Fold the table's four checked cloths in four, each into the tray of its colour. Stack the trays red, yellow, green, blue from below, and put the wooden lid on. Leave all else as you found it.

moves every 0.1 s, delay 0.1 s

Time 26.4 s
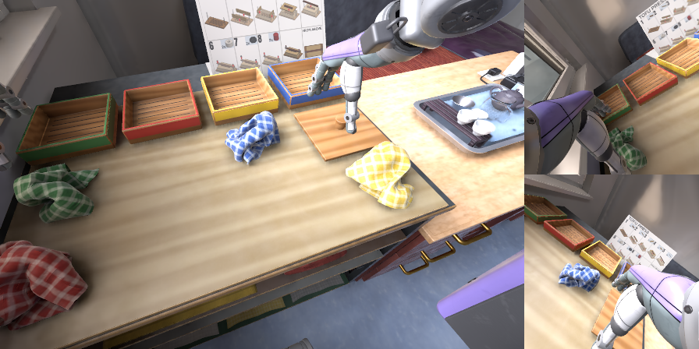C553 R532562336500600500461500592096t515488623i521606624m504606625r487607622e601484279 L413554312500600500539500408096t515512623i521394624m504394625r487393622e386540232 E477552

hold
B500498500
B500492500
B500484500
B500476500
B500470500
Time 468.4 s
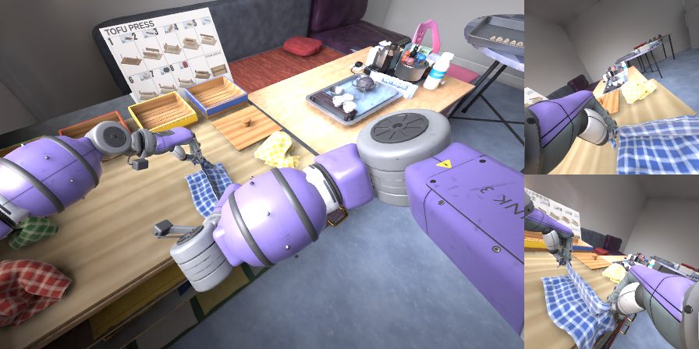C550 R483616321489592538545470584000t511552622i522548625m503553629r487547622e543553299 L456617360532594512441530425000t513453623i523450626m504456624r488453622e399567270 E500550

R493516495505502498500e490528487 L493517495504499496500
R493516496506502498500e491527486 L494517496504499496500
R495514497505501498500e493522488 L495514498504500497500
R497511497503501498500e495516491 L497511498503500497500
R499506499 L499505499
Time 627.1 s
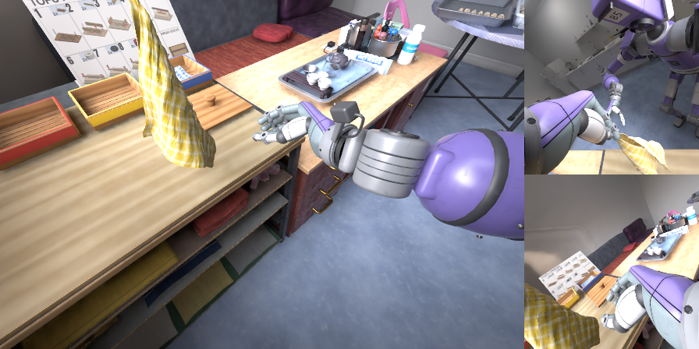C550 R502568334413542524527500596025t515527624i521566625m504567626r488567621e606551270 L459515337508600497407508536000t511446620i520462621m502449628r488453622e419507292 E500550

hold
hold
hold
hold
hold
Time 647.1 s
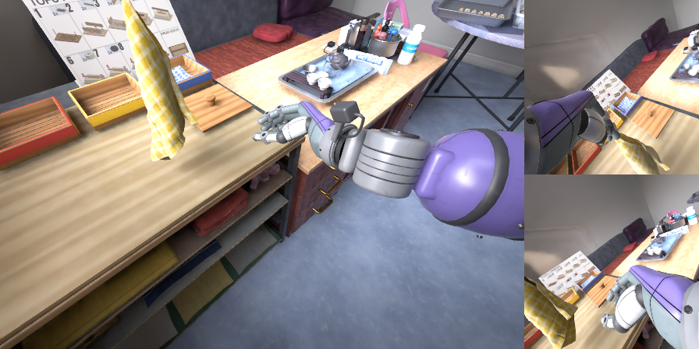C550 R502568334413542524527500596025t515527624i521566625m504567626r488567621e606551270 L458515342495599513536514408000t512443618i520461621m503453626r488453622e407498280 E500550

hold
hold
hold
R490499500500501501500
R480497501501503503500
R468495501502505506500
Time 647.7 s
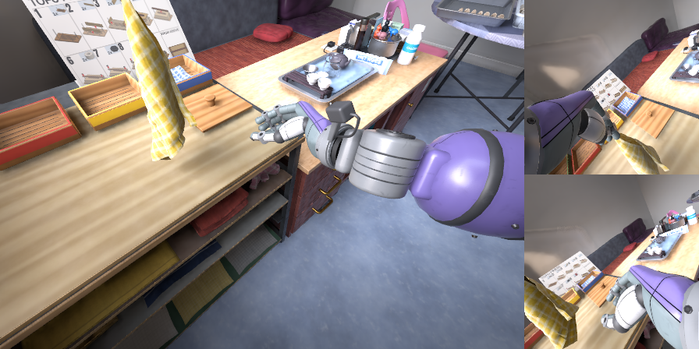C550 R499568334412541525527500596025t515527624i521566625m504567626r488567621e605552271 L458515342495599513536514408000t512443618i520461621m503453626r488453622e407498280 E500550

R462495502503506508500e464526520
R461495502503507508500e460525519
R464496502503507508500e460525515
R468498503503507508500
R473500504503506508500e464528502
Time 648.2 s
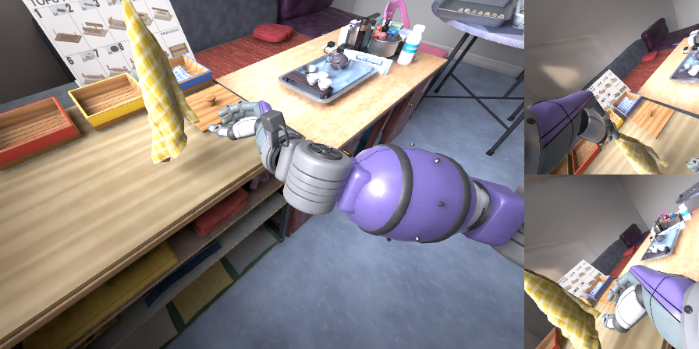C550 R481565336411528537538500593025t515527624i521566625m504567626r488567621e587564280 L458515342495599513536514408000t512443618i520461621m503453626r488453622e407497280 E500550

R477500505502504506500e468525498
R481500506501503503500
R483501506
R485502506
R488503506
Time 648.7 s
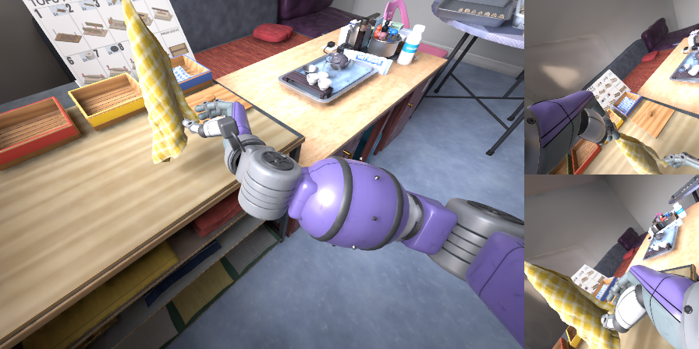C550 R470565339412521542543500590025t515527624i521566625m504567626r488567621e572574282 L458515342495599513536514408000t512443618i520461621m503453626r488453622e407498280 E500550

R490504505
R493504504
R495503502
R498502501
hold
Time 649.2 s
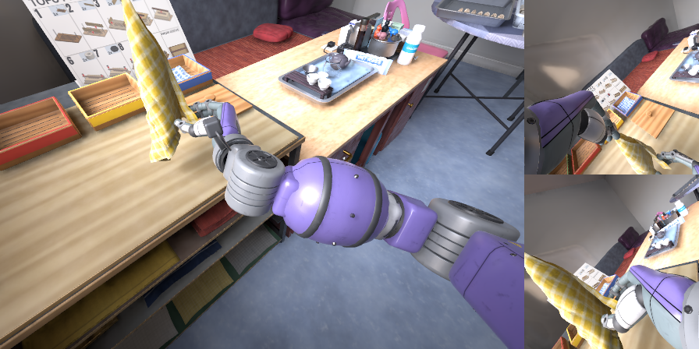C550 R466567341412521542543500590025t515527624i521566625m504567626r488567621e567575283 L458515342495599513536514408000t512443618i520461621m503453626r488453622e407498280 E500550

R500500500
hold
hold
hold
hold
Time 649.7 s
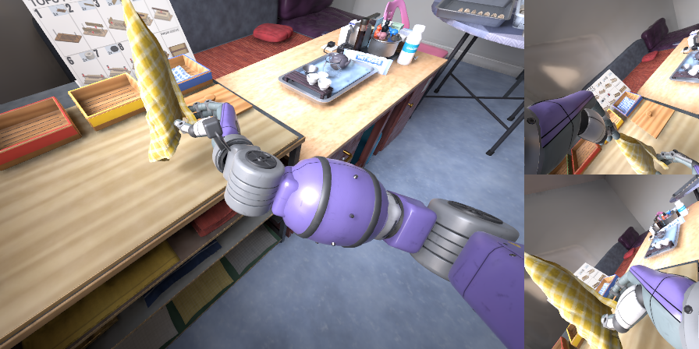C550 R466567341412521542543500590025t515527624i521566625m504567626r488567621e567575283 L458515342495599513536514408000t512443618i520461621m503453626r488453622e407498280 E500550

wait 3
Rt500503501i500496500m500495500r500497500
Rt500504501i500495500m500494500r500495500
Rt500505500i500494500
Rt500506500i500494500m500494500r500495500
Rt500506500i500494500m500494500r500495500
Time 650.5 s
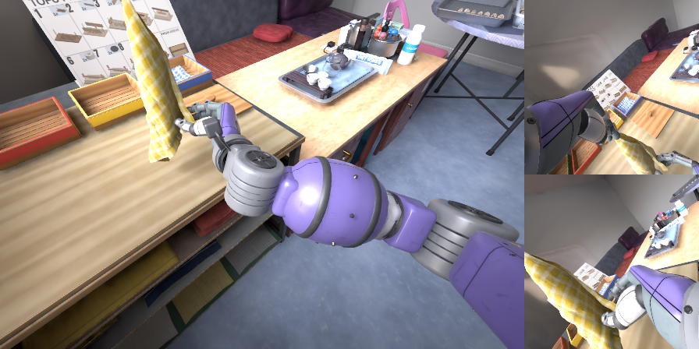C550 R466567341412521542543500590017t515530625i521562626m504561626r488563621e567575283 L458515342495599513536514408000t512443618i520461621m503453626r488453622e407498280 E500550

Ri500494500m500494500
Rt500505500i500494500m500494500r500495500
Rt500506500i500494500m500494500r500495500
Rt499506499i500494499m500494499r500495500
Rt499506499i500493498m500494499r500495500
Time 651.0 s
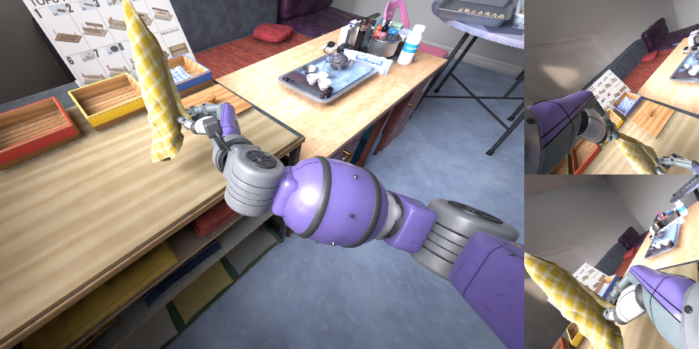C550 R466567341412521542543500590000t516538625i521554626m504553626r488556622e567575283 L458515342495599513536514408000t512443618i520461621m503453626r488453622e407498280 E500550

Rt500507499r500495500
Ri499497499m500499499r500494500
Rt502521492i498488495m501495497
Rt504536481i497478490m501490494
Rt506543473i497472485m501486492
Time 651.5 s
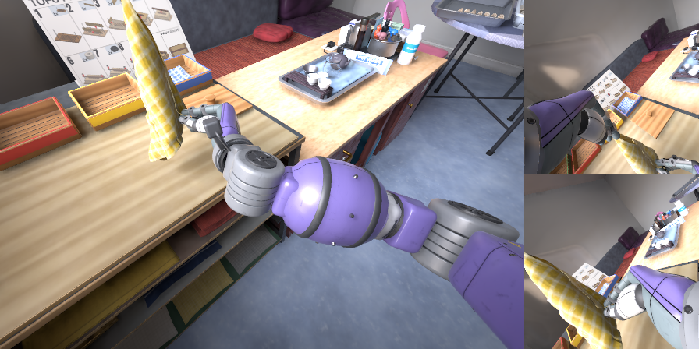C550 R466567341412521542543500590000t515541625i521552626m504549625r488548622e567575283 L458515342495599513536514408000t512443618i520461621m503453626r488453622e407498280 E500550

hold
Rt507540475m503488493
hold
hold
hold
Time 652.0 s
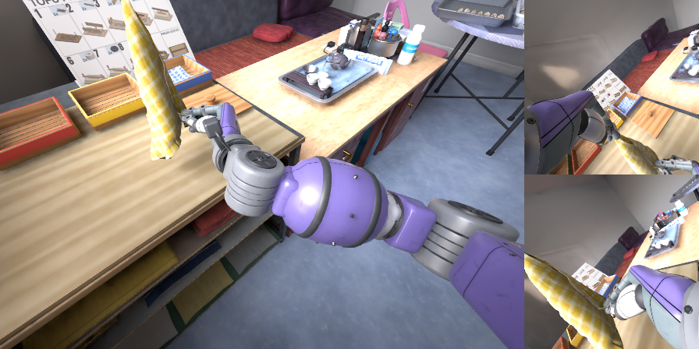C550 R466567341412521542543500590000t514545624i522551626m504547625r488547622e567575283 L458515342495599513536514408000t512443618i520461621m503453626r488453622e407498280 E500550

hold
hold
hold
hold
hold
hold
